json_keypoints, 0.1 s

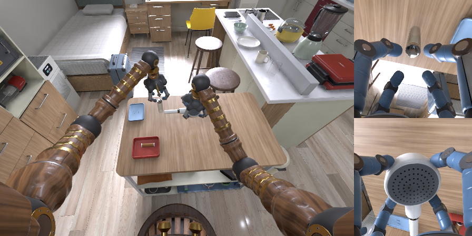R 718 -77 148, 27 3 -96, -75 63 -19, 87, tips 0 -55 178, 54 -3 178, 2 52 177, -52 0 178. L 810 144 171, 15 -2 -99, -88 45 -14, 57, tips 0 38 179, 38 0 179, 0 -38 178, -38 0 179. Base. Head 2 53. Camera 113 3 861, 60 2 -80, 3 -100 0
{"right": {"points": [684.7, -80.6, 263.0, 757.7, -110.8, 158.0, 677.6, -43.0, 137.3], "thumb": [0.0, -54.6, 178.2], "index": [54.4, -2.8, 177.8], "middle": [1.8, 51.9, 177.3], "ring": [-52.1, -0.5, 177.7]}, "left": {"points": [792.5, 146.9, 289.2, 776.4, 161.6, 165.0, 844.4, 126.8, 176.1], "thumb": [0.0, 38.3, 178.7], "index": [38.4, -0.2, 178.8], "middle": [-0.2, -38.4, 178.4], "ring": [-38.4, 0.4, 178.9]}, "base": [0.0, 0.0, 0.000], "head": [0.030, 0.919]}

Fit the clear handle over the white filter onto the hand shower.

{"right": {"points": [684.9, -80.8, 263.3, 752.3, -106.2, 156.8, 683.3, -47.8, 139.1], "thumb": [0.0, -27.6, 168.2], "index": [15.3, -2.3, 162.7], "middle": [2.1, 13.9, 161.3], "ring": [-14.9, -0.1, 162.5]}, "left": {"points": [795.5, 146.6, 285.5, 779.2, 161.1, 162.1, 843.3, 128.3, 171.0], "thumb": [0.0, 36.3, 177.7], "index": [34.4, -0.2, 177.8], "middle": [-0.2, -35.4, 177.4], "ring": [-34.4, 0.4, 177.9]}, "base": [0.1, 0.0, 0.000], "head": [0.031, 0.916]}
